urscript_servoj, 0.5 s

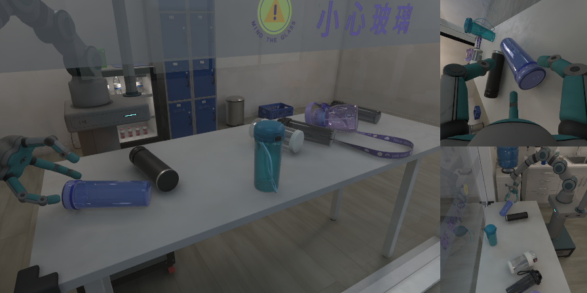R joints 34 44 7 84 67 77 45, 590 -110 96, 40 81 -43, -19 -39 -90, 101, tips 0 -53 179, 56 33 179, -56 32 179. Camera 1314 -37 434, -82 42 -40, 46 89 -2
servoj([0.5893, 0.7730, 0.1252, 1.4726, 1.1641, 1.3467, 0.7851])
rq_move(115)
set_thumb([0.000, -0.053, 0.179])
set_index([0.056, 0.033, 0.179])
set_middle([-0.056, 0.032, 0.179])

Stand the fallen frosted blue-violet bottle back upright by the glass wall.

servoj([0.5768, 0.8361, 0.1415, 1.4312, 1.1803, 1.3244, 0.7527])
rq_move(114)
set_thumb([0.000, -0.052, 0.179])
